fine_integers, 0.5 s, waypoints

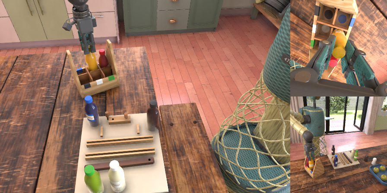R 845 -457 194, 1 -1 -100, 8 -100 1, 24. Camera 941 412 741, -27 -65 -71, -92 39 0
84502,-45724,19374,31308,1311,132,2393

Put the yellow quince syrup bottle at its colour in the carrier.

84528,-45747,15593,31360,1258,171,2051
